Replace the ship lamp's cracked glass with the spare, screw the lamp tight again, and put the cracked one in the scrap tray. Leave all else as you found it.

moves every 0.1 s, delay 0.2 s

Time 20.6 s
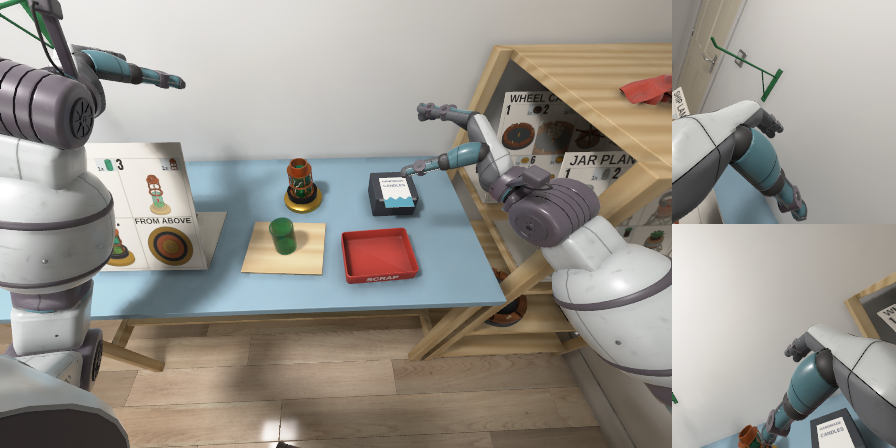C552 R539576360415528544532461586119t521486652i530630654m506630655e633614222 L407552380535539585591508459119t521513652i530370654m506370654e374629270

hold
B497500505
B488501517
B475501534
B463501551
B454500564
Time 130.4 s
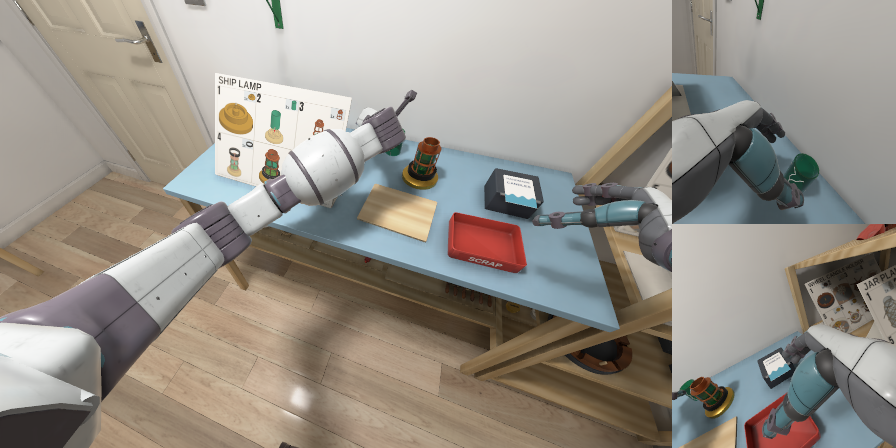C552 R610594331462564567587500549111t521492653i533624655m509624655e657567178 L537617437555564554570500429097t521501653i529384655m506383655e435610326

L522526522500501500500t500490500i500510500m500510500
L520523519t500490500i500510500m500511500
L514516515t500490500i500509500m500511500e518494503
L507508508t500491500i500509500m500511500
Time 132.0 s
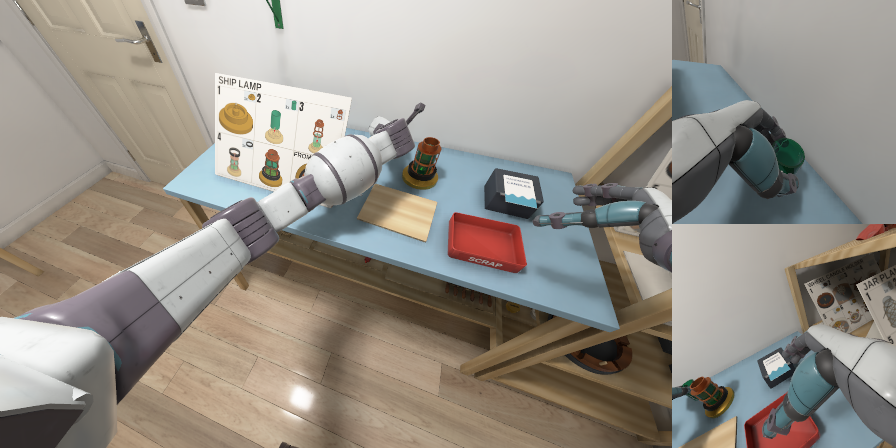C552 R610594331462564567587500549111t521492653i533624655m509624655e657566178 L548630448555564553570500428050t522480653i530410654m505409654e449608327

L491480485500502500500
L485482474500503500500e470507496
L482482460500504500500e461511492
L483480450500504500500e459512489
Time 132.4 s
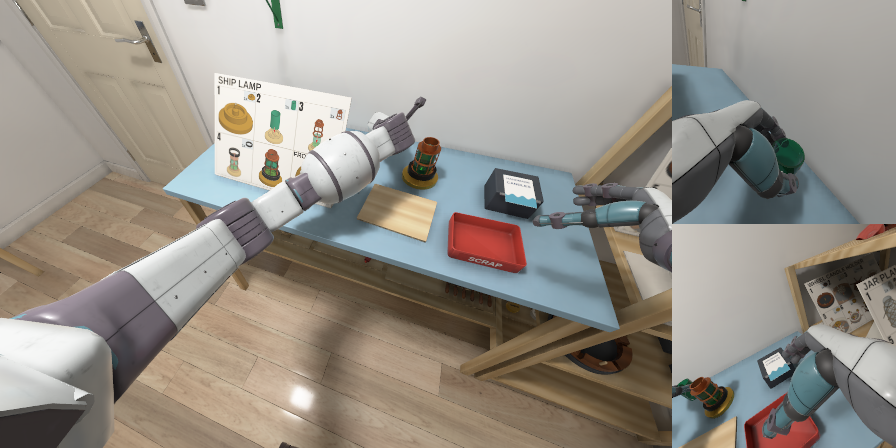C552 R610594331462564567587500549111t521492653i533624655m509624655e657566177 L546624444556564553569500427050t522481653i530410654m505409654e446608327

R500500500 L488481443500506500500e462512488
L494482440500507500500e467510488
L502484439499508500500e474509489
L508485439499509500500e482508490
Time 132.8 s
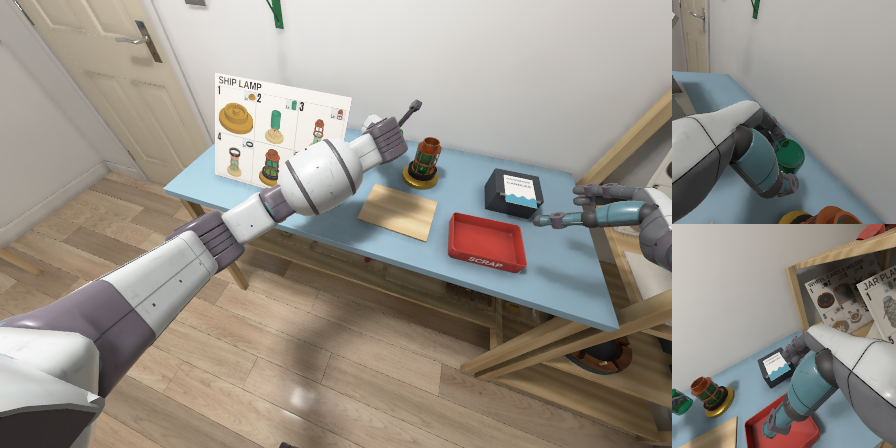C552 R610594331462564567587500549111t521492653i533624655m509624655e658566178 L540616423559564549564500423050t522481653i530410654m505409654e431613323

L515488440499510500500e490508491
L521490441500510500500e496507493
L527493443500510500500e503507494
L531495445499511500500e509507495
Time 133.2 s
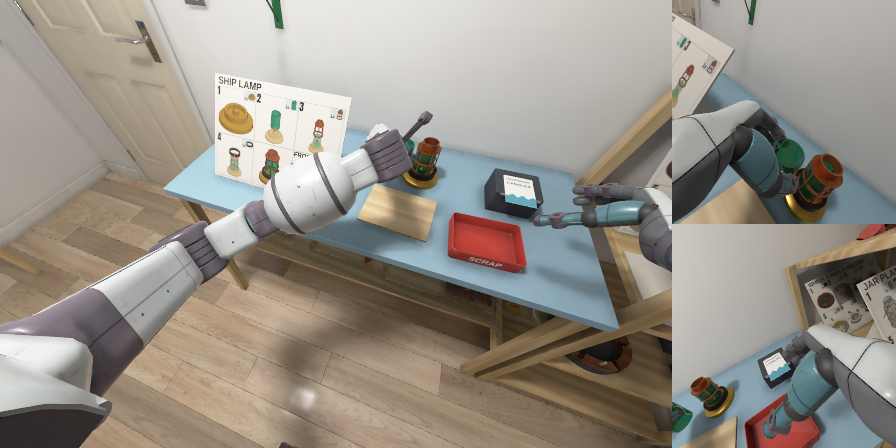C552 R610594331462564567587500549111t521492653i533624655m509624655e657566178 L544611399564564542555500416050t522481653i530410654m505409654e423617319

L535497447499511500500e515508496
L538500449499511500500e519508497
L541501451500511500500e522508497
L543502454500512500500e524507496
